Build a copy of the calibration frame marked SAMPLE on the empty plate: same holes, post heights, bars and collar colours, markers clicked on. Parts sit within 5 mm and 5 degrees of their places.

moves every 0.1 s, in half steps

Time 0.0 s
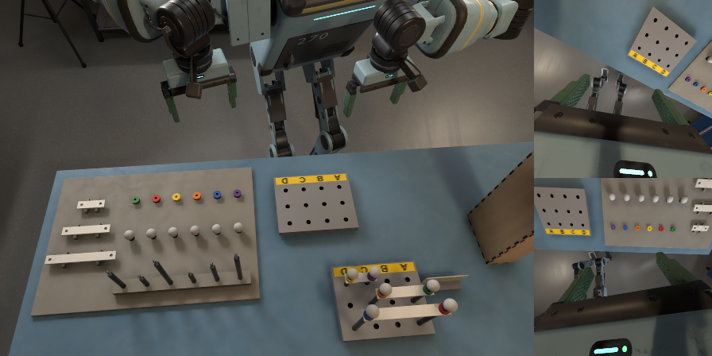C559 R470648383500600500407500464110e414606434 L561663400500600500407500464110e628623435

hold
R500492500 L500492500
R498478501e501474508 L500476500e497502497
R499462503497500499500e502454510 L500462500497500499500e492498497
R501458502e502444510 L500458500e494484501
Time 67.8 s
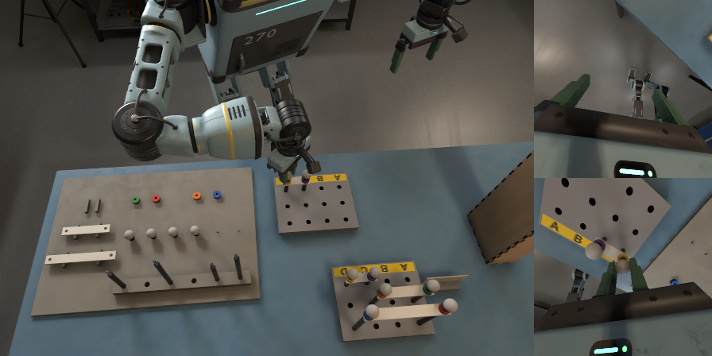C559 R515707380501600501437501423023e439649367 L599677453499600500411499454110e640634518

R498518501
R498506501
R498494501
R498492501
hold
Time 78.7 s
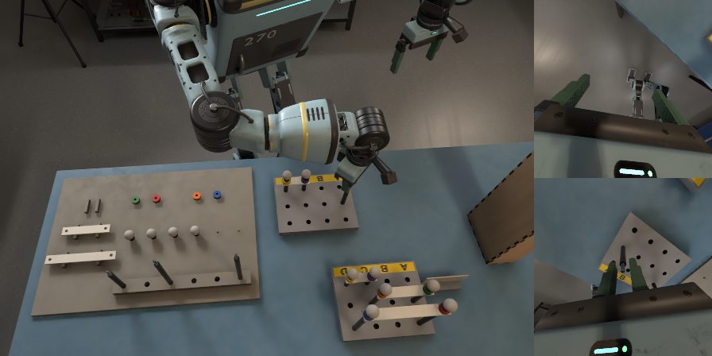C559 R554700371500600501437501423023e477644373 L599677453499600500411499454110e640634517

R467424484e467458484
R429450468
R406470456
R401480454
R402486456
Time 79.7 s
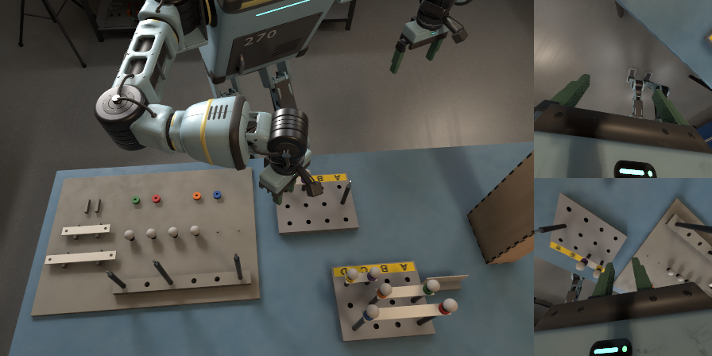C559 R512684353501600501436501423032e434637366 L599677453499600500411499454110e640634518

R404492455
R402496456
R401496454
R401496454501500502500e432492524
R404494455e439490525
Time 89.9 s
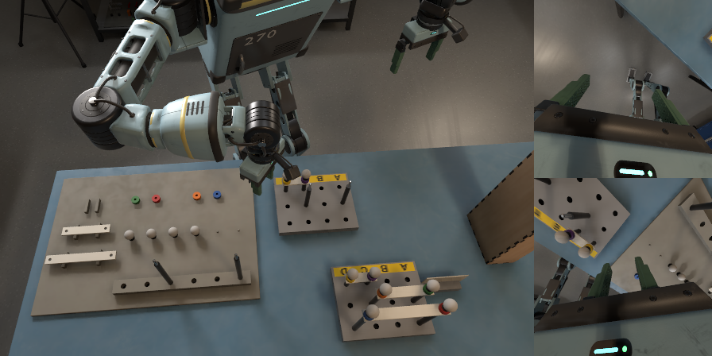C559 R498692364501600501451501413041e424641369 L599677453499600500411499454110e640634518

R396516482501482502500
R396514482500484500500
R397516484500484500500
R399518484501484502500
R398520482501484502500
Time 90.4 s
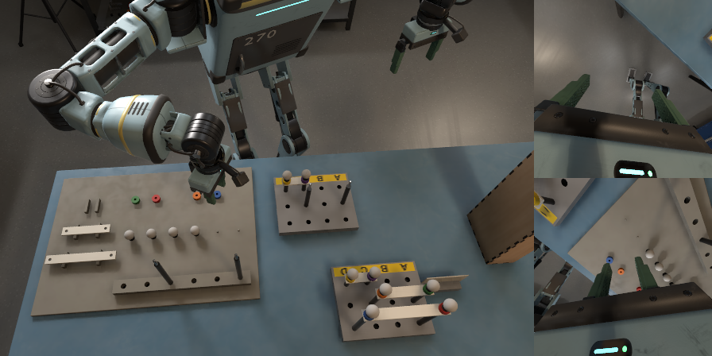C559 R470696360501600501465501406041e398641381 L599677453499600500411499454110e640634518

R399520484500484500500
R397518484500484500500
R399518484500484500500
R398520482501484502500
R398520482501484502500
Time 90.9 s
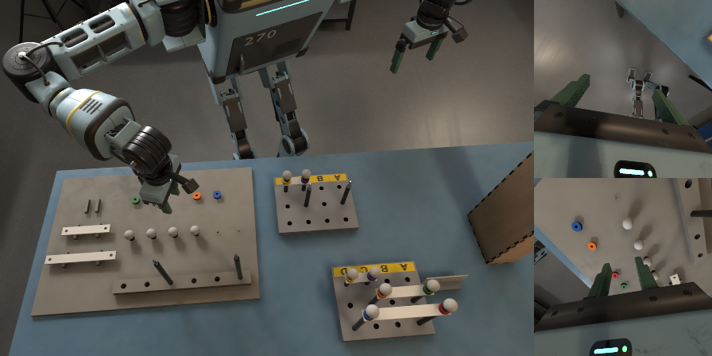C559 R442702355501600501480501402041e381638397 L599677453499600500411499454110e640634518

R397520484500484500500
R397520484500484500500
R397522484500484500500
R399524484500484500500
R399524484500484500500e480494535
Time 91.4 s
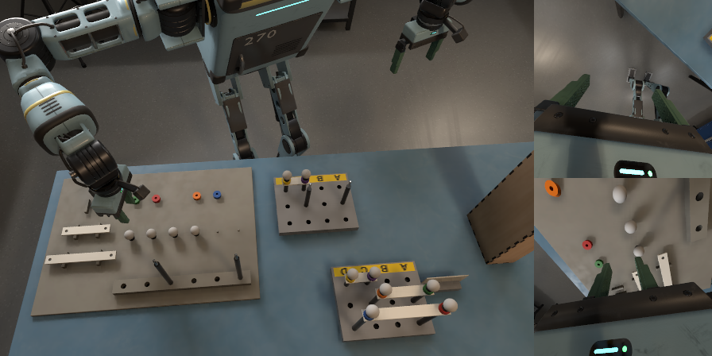C559 R414707351501600501495501400041e372634410 L599677453499600500411499454110e640634518

R399528484501484502500e483496527
R401528485500484500500e489498520
R408530486500484500500e493498514
R419534490501486502500
R439532490498490501500
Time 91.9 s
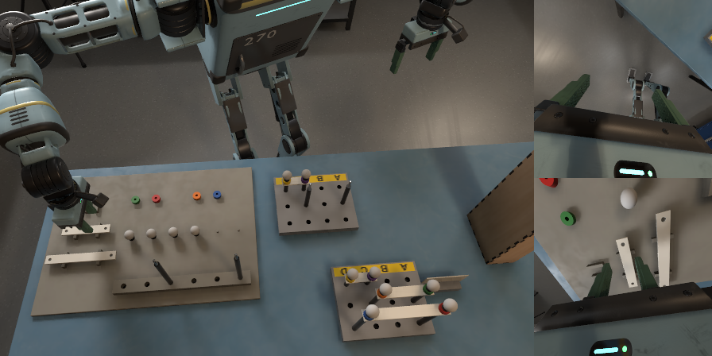C559 R390716348501600502508502400041e369634415 L599677453499600500411499454110e640634518

R462528493498494501500
R481522495
R493510499
R498502501500500500500
hold
hold
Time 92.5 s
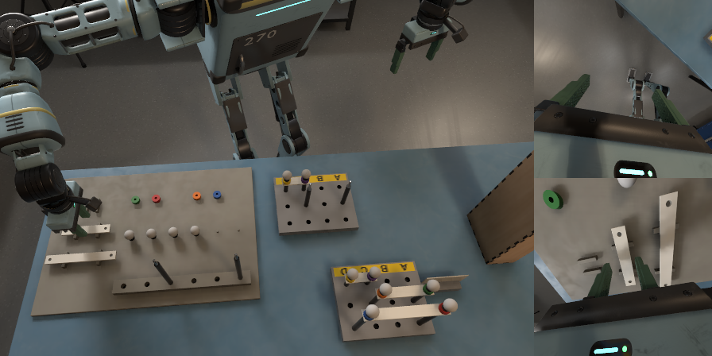C559 R386719347501600501510501401041e369634415 L599677453499600500411499454110e640634517

R498510495500502500500
R495518489
R497522493500502500500
R499522498
R500516500
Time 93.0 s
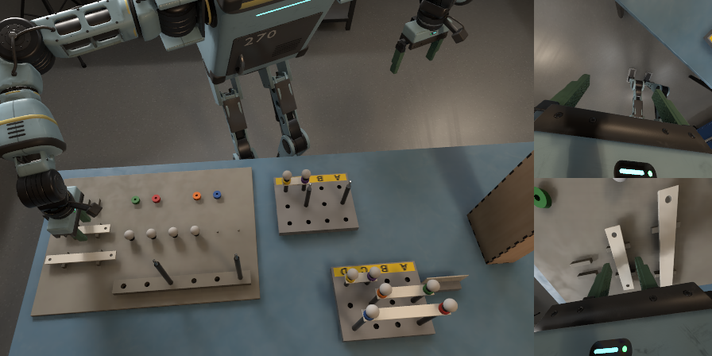C559 R386724345501600501509501400041e371635412 L599677453499600500411499454110e640634517

R500510500
hold
hold
R500500500500500500460
R500500500500500500460
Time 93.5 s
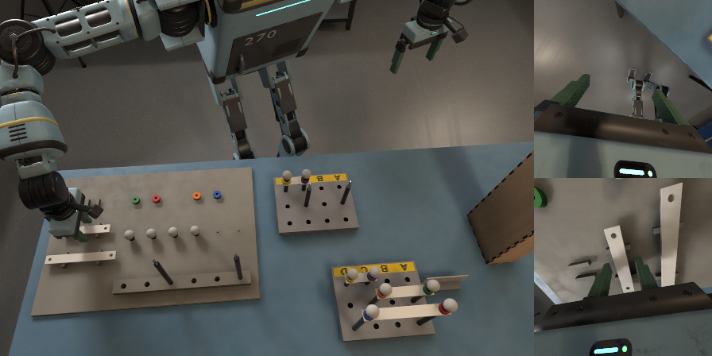C559 R386725346501600501509501400041e371635412 L599677453499600500411499454110e640634517

R500500500500500500460
hold
hold
hold
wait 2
R500476500
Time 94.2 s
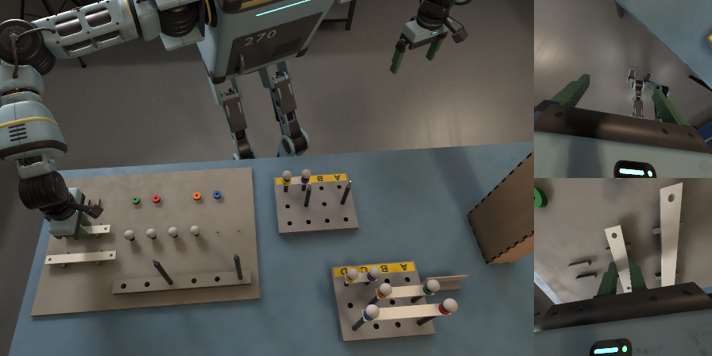C559 R386725346501600501509501400021e371635412 L599677453499600500411499454110e640634517

R507454501
R540450506
R576458513
R596464514
R600468515500500500500
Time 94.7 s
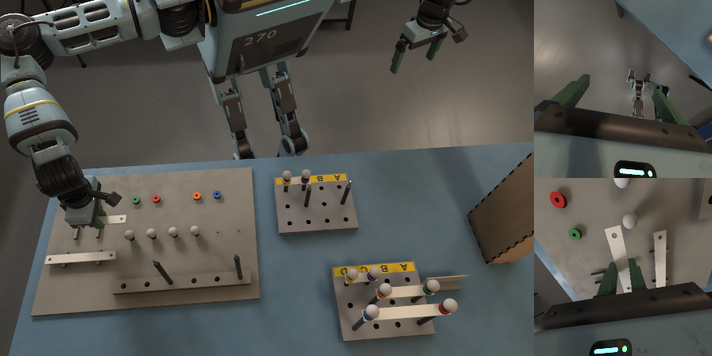C559 R402713348500600501509501400021e370634413 L599677453499600500411499454110e640634517

R601472516
R604474518
R604476518
R606478517
R603480516
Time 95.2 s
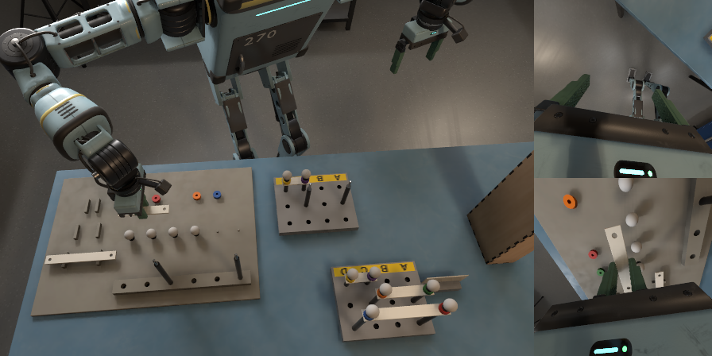C559 R427707352500600501509501400021e375636405 L599677453499600500411499454110e640634517

R603480516
R604478518499500498500e540510447
R604480518e549506443
R606480517e557508440
R605484519e567508438
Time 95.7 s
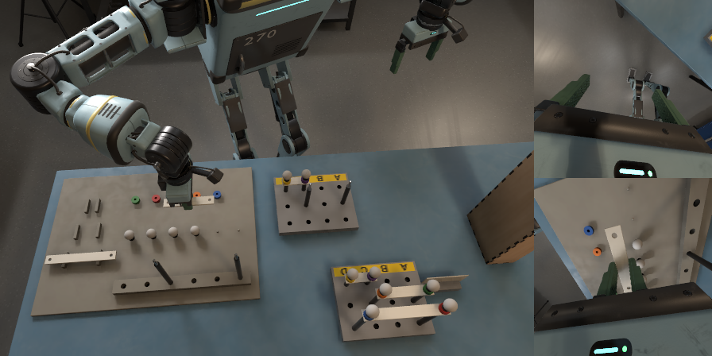C559 R455701356501600501509501400021e387640390 L599677453499600500411499454110e640634517

R604482518e570508441
R604480518
R606482517
R605482515
R604484518
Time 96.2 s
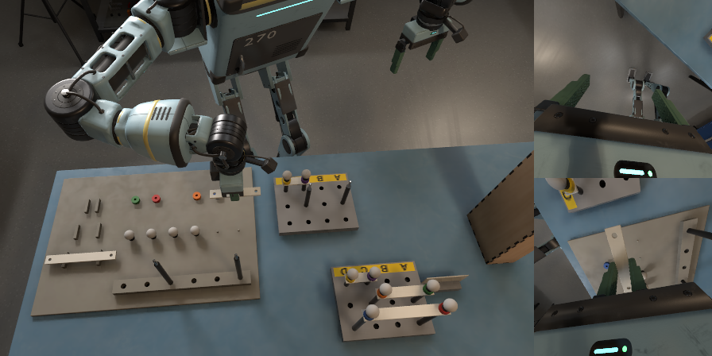C559 R486696361501600502509502400021e408642375 L599677453499600500411499454110e640634517

R605484519
R607484519497500499500e600496469
R606484517e601492475
R604486518e601494482
R604490518e604498489
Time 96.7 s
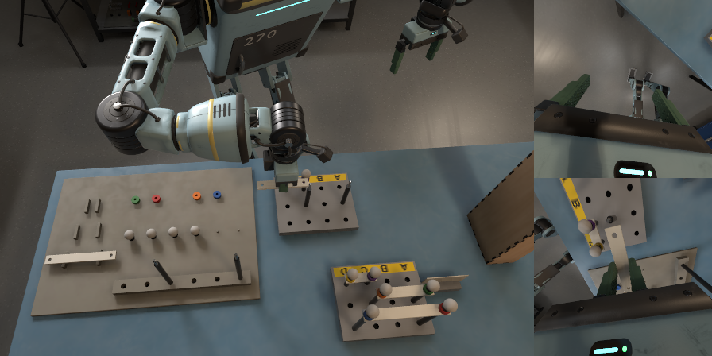C559 R515692366500600501509501400021e435641367 L599677453499600500411499454110e640634517

R604490518e603496496
R604492518e602496503
R592500516e591502508
R580502513e577500512
R556512508
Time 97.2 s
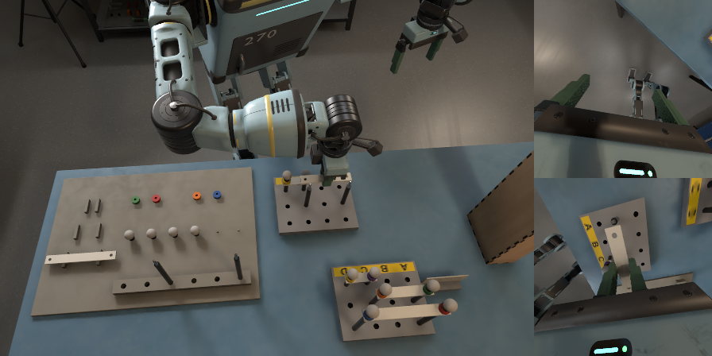C559 R539692370501600502509502400021e461641367 L599677453499600500411499454110e640634517

R535516504
R514512502
R505504502
R500500500
hold
hold
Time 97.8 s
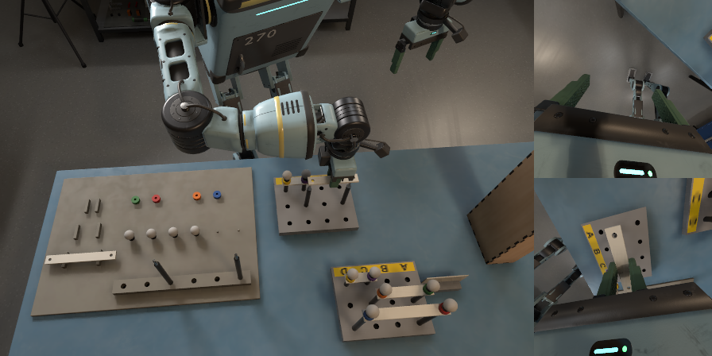C559 R542694370501600501509501400021e465642369 L599677453499600500411499454110e640634518

R496502500
R493506499
R493510499
R496510500
R498510501
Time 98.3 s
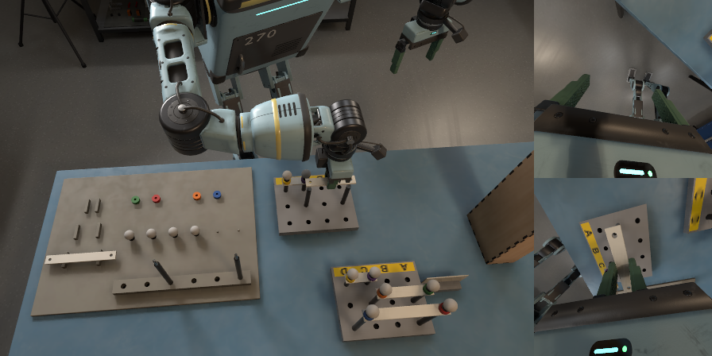C559 R541696370501600501509501400021e464643368 L599677453499600500411499454110e640634518

R500512500
R500512500
R500512500
R500510500
R500512500
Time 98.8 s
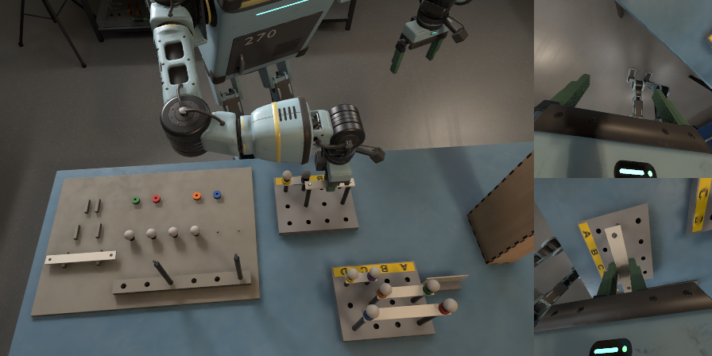C559 R541699370501600501509501400021e464645368 L599677453499600500411499454110e640634518

R501512502
R501512502
R500510500
R500512500
R500512500
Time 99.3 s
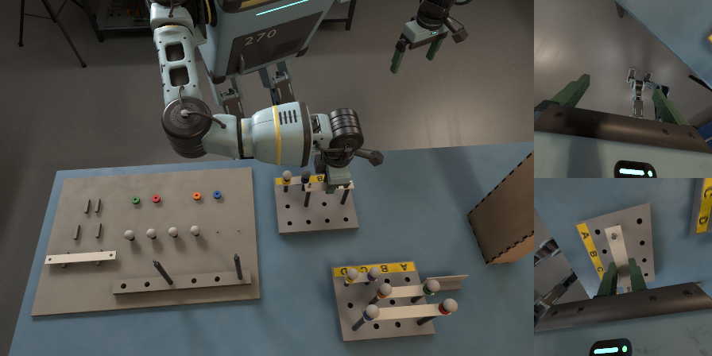C559 R541702370501600501509501400021e464646369 L599677453499600500411499454110e640634518

R500508500
hold
hold
R499502498500498500512
hold
hold
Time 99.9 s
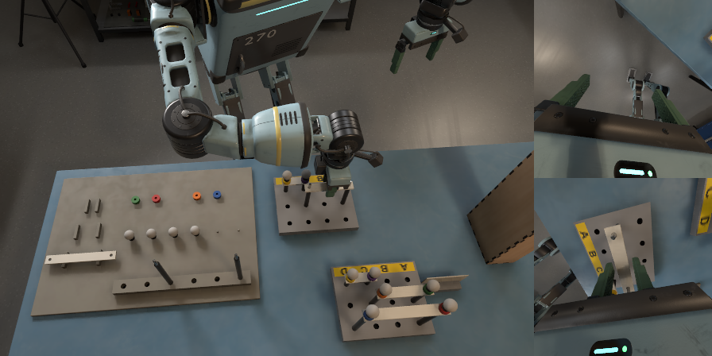C559 R541703370500600501510501400033e464647369 L599677453499600500411499454110e640634518

hold
R500492500
R500468500
R489448500500504500509
R454448501500510500500e455470487
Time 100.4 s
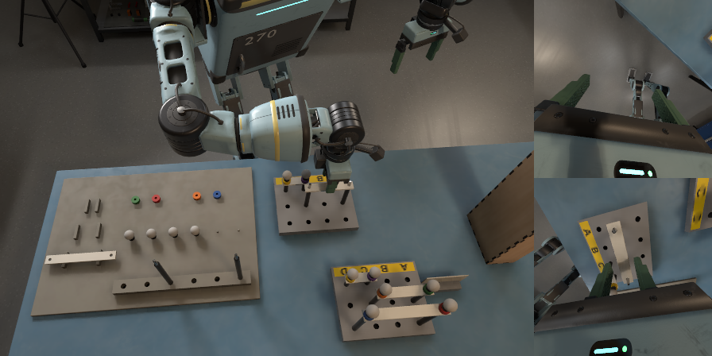C559 R539695370501600501508501400042e463644368 L599677453499600500411499454110e640634518

R417462500500514500500e418476484
R394484499500518500500
R390504498502520499500
R389516501503520501500
R389520501501518502500
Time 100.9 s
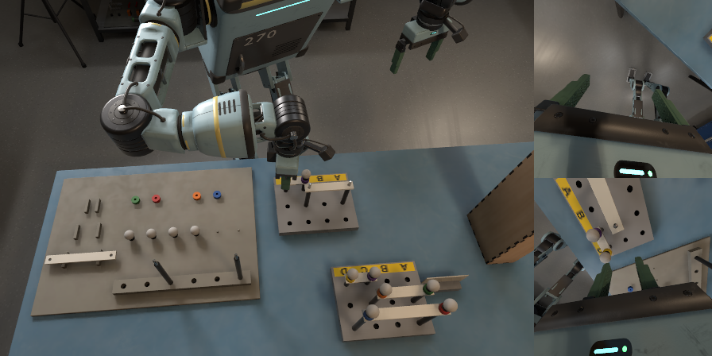C559 R514693370501600501493501400042e437643367 L599677453499600500411499454110e640634518

R391524500501518502500
R391526500503520501500e392504528
R391528500503520501500e394500536
R391530500501518502500e397498543
R391532500500518500500e396496552
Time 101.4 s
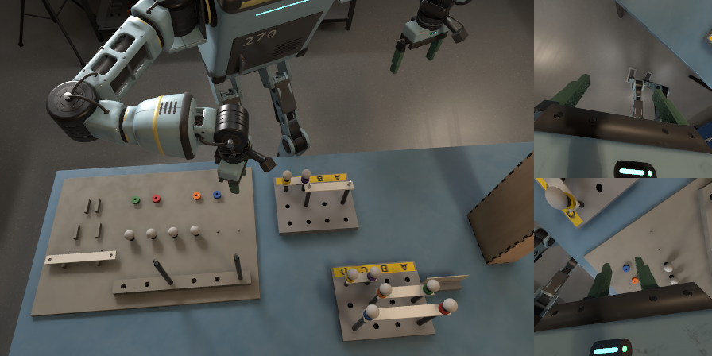C559 R482701370501600501474501404042e408644375 L599677453499600500411499454110e640634518

R393530499500518500500
R393530499501518502500
R393530499501518502500
R392532502500518500500
R391532500500520500500
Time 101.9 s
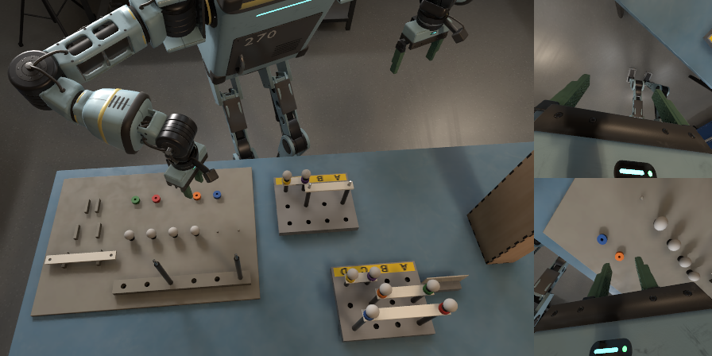C559 R452710371501600501457501410042e383641394 L599677453499600500411499454110e640634518

R393530501500520500500
R393530499501518502500
R393530499501518502500
R395530500500518500500
R406526500500516500500
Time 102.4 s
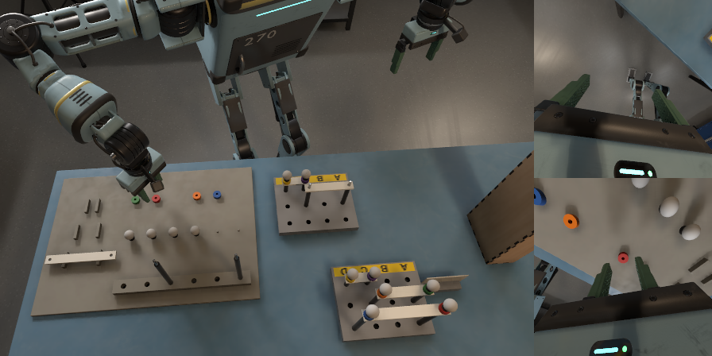C559 R424718371501600501442501418042e370634414 L599677453499600500411499454110e640634518

R421522500500514500500
R443518499500510500500e489496529
R463512501501506502500
R482504499
hold
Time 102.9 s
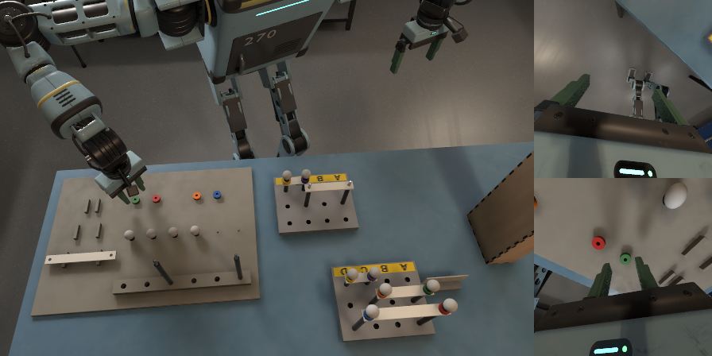C559 R413721371500600501437501422042e367631421 L599677453499600500411499454110e640634518

hold
R497510497
R495522493
R495526493
R498524496
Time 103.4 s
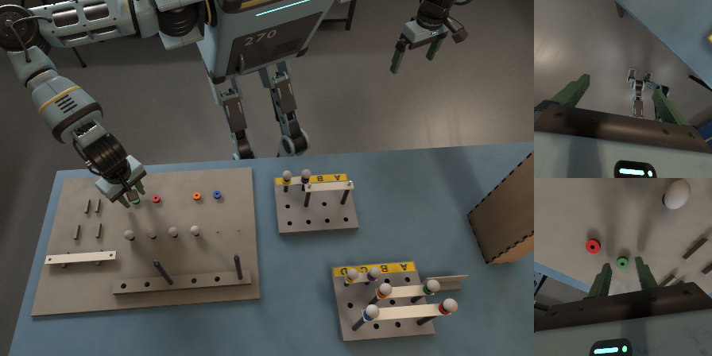C559 R412725370500600501437501422042e368632419 L599677453499600500411499454110e640634518

R500516500
R501510502
R500504500
hold
hold
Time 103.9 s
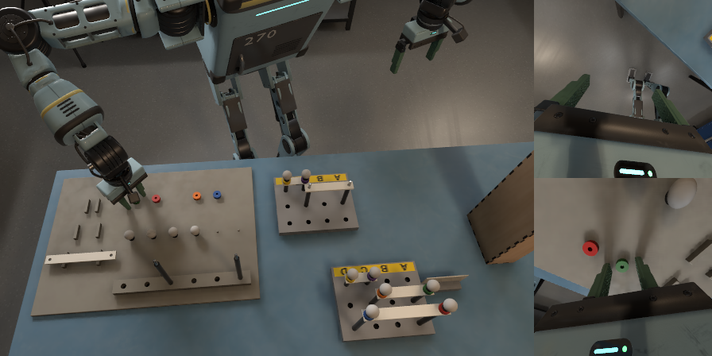C559 R412727370500600501437501422042e368633418 L599677453499600500411499454110e640634518

R500500500499500498460
R500500500499500498460
R500500500500500500465
hold
hold
hold
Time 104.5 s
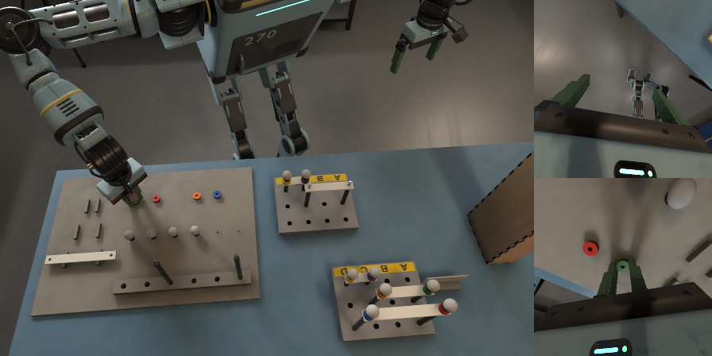C559 R412727370501600501437501422021e368632418 L599677453499600500411499454110e640634518

R500476500
R507454501
R538446501
R572450499
R593456498
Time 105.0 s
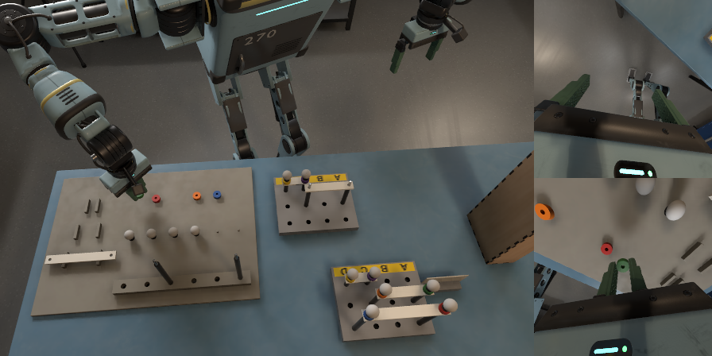C559 R420717370501600501437501422021e368632418 L599677453499600500411499454110e640634518

R598462500
R600466499500502500500
R600470499
R603472500
R603474500
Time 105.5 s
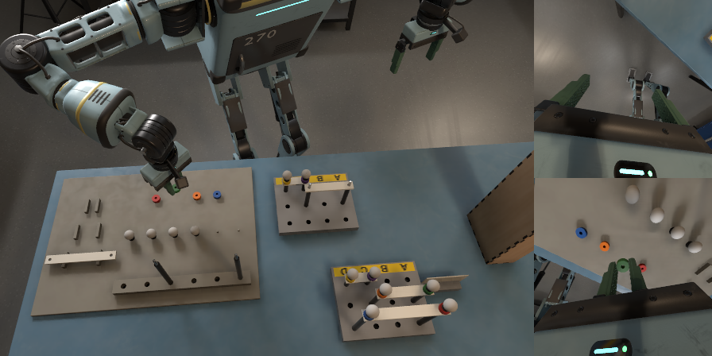C559 R447708370500600501436501423021e378639400 L599677453499600500411499454110e640634517

R605476500e566516423
R603478500e574512426
R603476500
R606478501
R605480500499500498500
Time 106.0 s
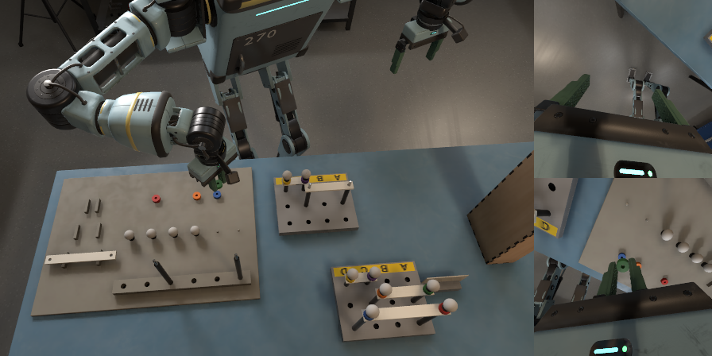C559 R475701370500600502436502423021e399643380 L599677453500600500411499454110e640634517

R603480500
R603480500
R606480501e605496460
R604480502
R603480500
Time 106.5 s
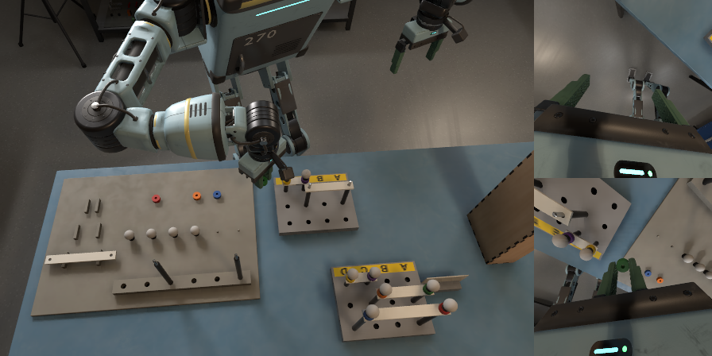C559 R503696370501600502437502423021e426644369 L599677453499600500411499454110e640634517

R603482500497500499500
R605482500
R606484501
R606486501e605486504
R605488500e603484511
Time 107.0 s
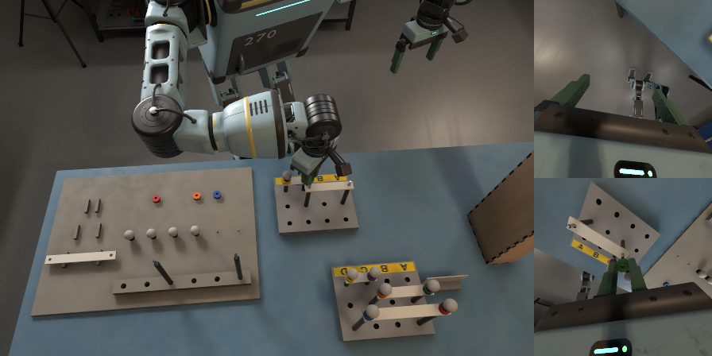C559 R528692370501600502437502423021e454642367 L599677453499600500411499454110e640634517

R603490500e600488519
R592496501
R579502500
R556512499
R535516500
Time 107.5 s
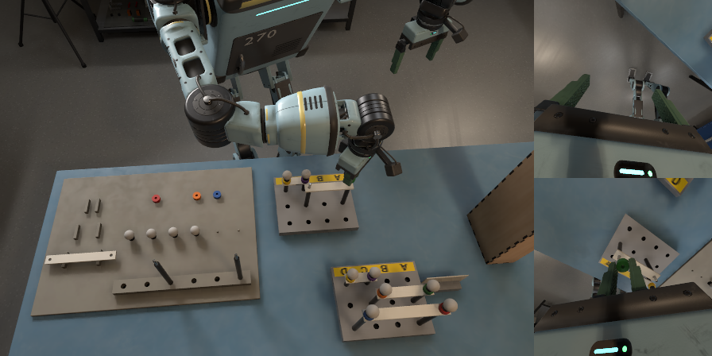C559 R554691370501600502437502423021e477641372 L599677453499600500411499454110e640634517

R514512498
R504504498
hold
hold
hold
R496502502
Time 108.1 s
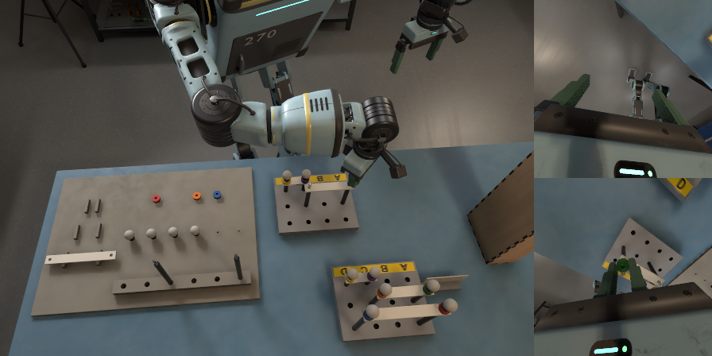C559 R556693369501600501437502423021e479642373 L599677453499600500411499454110e640634518

R493504505
R492506508
R493506510
R492506508
R495508504
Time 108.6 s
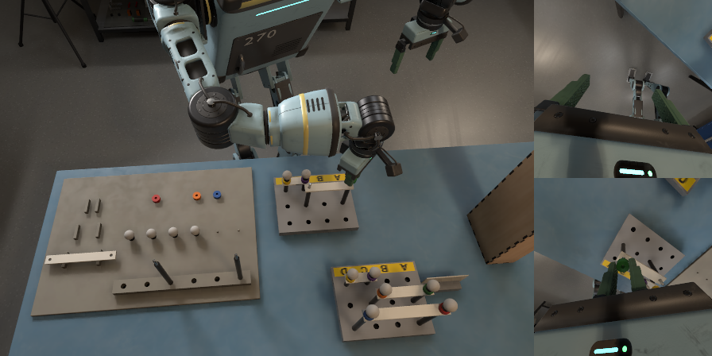C559 R554694371501600501437502423021e477643372 L599677453499600500411499454110e640634518

R498512501
R500512500
R502512499
R502512499
R500512500
